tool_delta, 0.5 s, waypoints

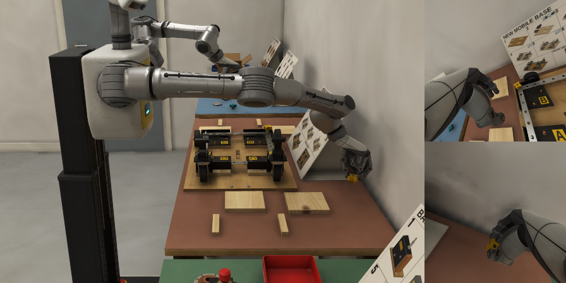R 463 612 1410, 0 100 0, 97 0 -26, 21, tips 15 30 134, 26 70 136, 7 67 135, -11 46 60. L 86 434 1987, 5 100 1, -95 5 -31, 46, tips 13 -20 134, 25 -81 135, 7 -82 135, -11 -44 71. Base. Camera 1508, -1 33 95, 100 2 0

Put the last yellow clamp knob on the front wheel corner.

R501488387501500501485t500519494i498488496m500494497r500500500 L500500500500500500501t500500500m500500500r500500499 B500500500
